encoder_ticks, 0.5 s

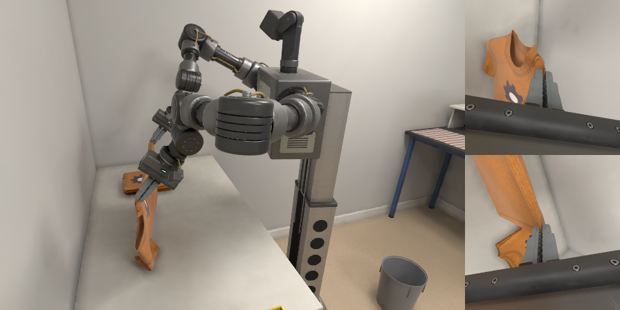R joints 121 5 -125 117 -57 -23 -76, 564 -76 313, 61 5 -79, 78 7 62, 4. L joints 109 59 -108 132 -73 -30 74, 527 364 314, 62 5 -78, 78 6 62, 3. Torso joints 829. Base. Camera 346 1066 730, -9 -92 -39, -100 8 2
3424,2105,623,3384,1398,1786,1178,4,3294,2721,822,3549,1217,1701,2891,3,829,0,0,2048

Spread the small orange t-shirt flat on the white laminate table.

3398,2086,616,3442,1385,1773,1245,4,3307,2719,737,3607,1237,1685,2948,0,829,0,0,2048
